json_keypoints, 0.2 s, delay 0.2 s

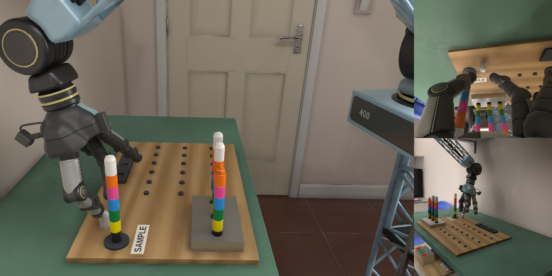R 741 28 75, -27 7 -96, -34 -94 3, 28, tips 0 -26 175, 30 125 157, 0 25 178, -30 125 157. Camera 679 599 425, -20 -90 -39, -98 21 3
{"arm": {"points": [773.1, 19.3, 190.1, 749.2, 50.1, 74.1, 732.9, 5.1, 75.4], "thumb": [0.0, -26.5, 175.3], "index": [30.3, 124.5, 156.7], "middle": [0.0, 24.6, 178.3], "ring": [-30.3, 125.2, 156.5]}}

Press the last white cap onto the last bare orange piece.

{"arm": {"points": [773.0, 19.8, 161.4, 747.7, 46.2, 45.5, 734.5, 10.6, 46.5], "thumb": [0.0, -20.5, 176.4], "index": [30.3, 124.4, 156.8], "middle": [0.0, 18.7, 178.3], "ring": [-30.3, 125.4, 156.0]}}
